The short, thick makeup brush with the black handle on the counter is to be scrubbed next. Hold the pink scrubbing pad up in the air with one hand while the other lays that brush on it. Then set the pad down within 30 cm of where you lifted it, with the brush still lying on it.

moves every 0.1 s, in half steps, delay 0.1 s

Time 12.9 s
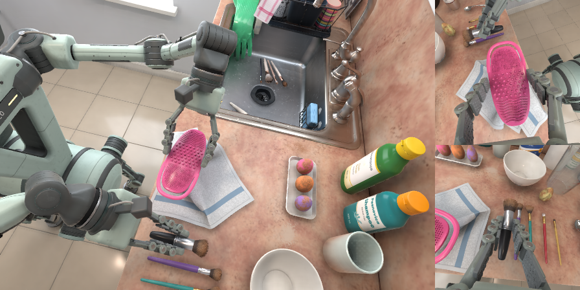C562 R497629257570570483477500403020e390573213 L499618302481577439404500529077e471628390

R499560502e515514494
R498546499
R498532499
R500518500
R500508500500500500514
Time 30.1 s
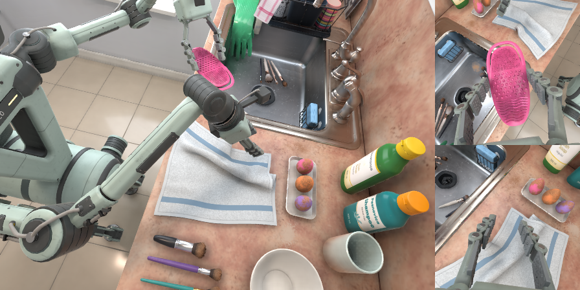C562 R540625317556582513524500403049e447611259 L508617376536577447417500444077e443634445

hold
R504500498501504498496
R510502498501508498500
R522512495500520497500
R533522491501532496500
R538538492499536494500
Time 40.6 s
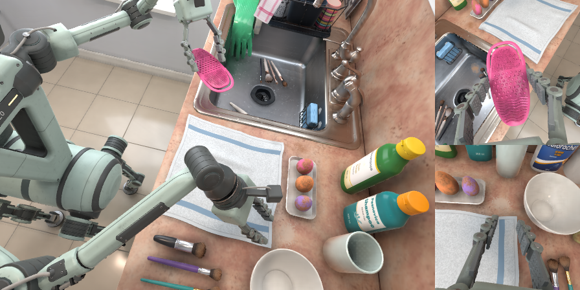C562 R542629266561576477465500406040e439614234 L508617372534577445415500447077e446634442

R416492486498494496500 L495500421500520500500
R402500484498492496500 L496500414498520499500
R393502482500492497500 L497500409498522499500e539494449
R389502484500492497500 L495498408500522500500
R392502484500492497500 L495498408500522500500
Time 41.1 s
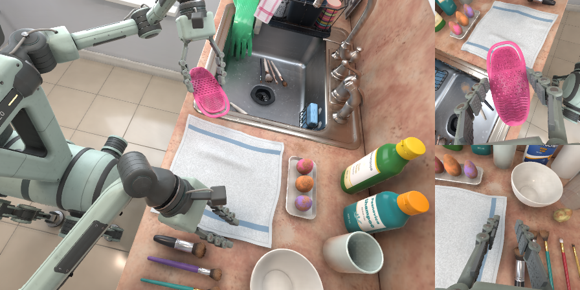C562 R517626262567572480471500404034e423617213 L508618350522577440406500465077e458633428

R402504484498494499500 L497500412498522499500
R416504486498496499500 L497500418498520499500
R441506490500496500500 L498500433498516499500
R464508494500496500500 L496500451498512499500
R483506499 L499500473
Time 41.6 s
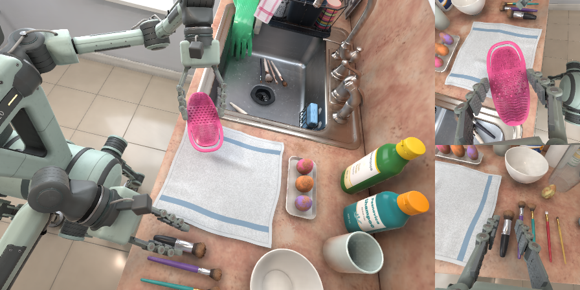C562 R494627258570569483476500403034e410620202 L507617328511577437401500483077e465632413

R494504501 L500498487500502500500
hold
L498500499
hold
hold
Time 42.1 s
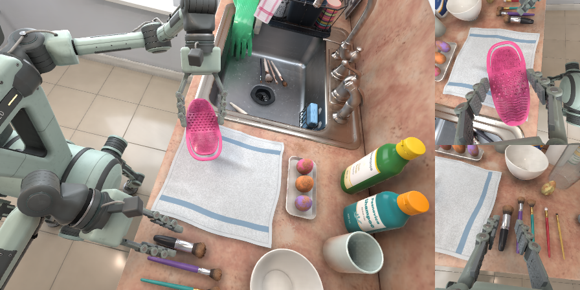C562 R493628258570569483477500403034e410620202 L507617325510577437401500485077e466632412

R503502500
R507506498
R511516496
R515526494
R514534496
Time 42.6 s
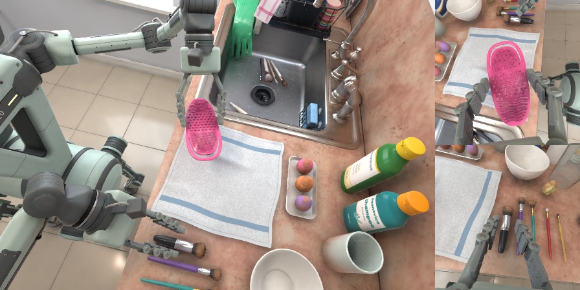C562 R495631257570570484477500403034e410622202 L506617325510577437401500485077e466632412

R508538496
R503536500
R500528500
R500518500
R500510500500500500466
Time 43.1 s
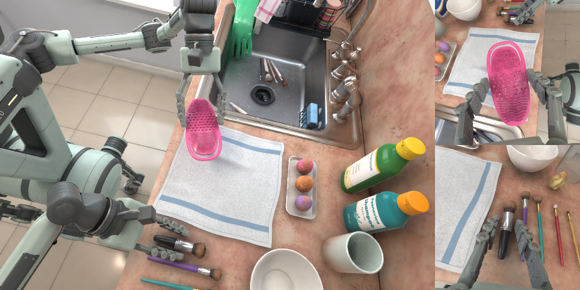C562 R497639257570569483477500403034e409626201 L507617325510577437401500485077e466632412

hold
R500502500
hold
hold
hold
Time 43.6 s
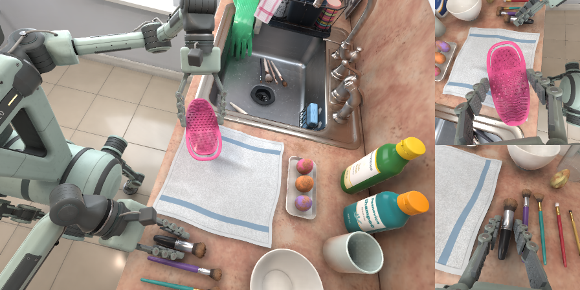C562 R497640257570569483477500403020e409626201 L506617325510577437401500485077e466632412

hold
hold
hold
R500496500
R500488500
R499468502 L500502500
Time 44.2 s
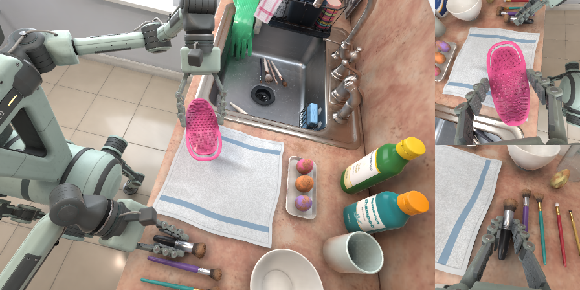C562 R497640257570570483477500403020e409626201 L506617325510577437401500485077e466632412

R499448502 L501502498
R502428504500494500500 L501502496500504500500
R504416508500488500500 L502502488500506500500
R507410516500478500500 L503502477500508500500
R512412523498466499500 L504502467500512500500
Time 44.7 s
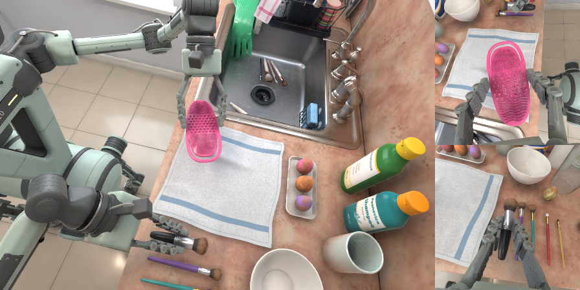C562 R497622258571570488483500401020e412618203 L507618323508577436401500488077e467632409

R513424529500458497500e501472506 L503502458498516499500
R515440533501454498500e502484504 L504502454498518499500
R513460534501450498500 L505500453500520500500
R515482535501450498500 L506500451500520500500
R515494535501450498500 L505500453500520497500
